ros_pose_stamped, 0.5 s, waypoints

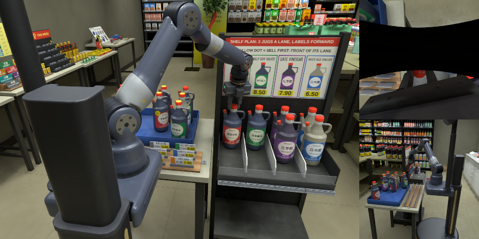R 477 -372 213, 20 6 -98, 28 -96 0, 29. Base. Camera -561 -304 642, 89 16 -44, 17 -99 -2
pose: {position: {x: 0.4773, y: -0.3717, z: 0.2131}, orientation: {x: -0.985, y: -0.139, z: -0.103, w: 0.016}}
gripper: {position: 0.0293}
base: {forward: 0.0000, left: 0.0000, turn_left: 0.000}

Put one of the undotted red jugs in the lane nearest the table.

pose: {position: {x: 0.4772, y: -0.3711, z: 0.2115}, orientation: {x: -0.985, y: -0.139, z: -0.102, w: 0.016}}
gripper: {position: 0.0505}
base: {forward: -0.0001, left: -0.0002, turn_left: 0.000}
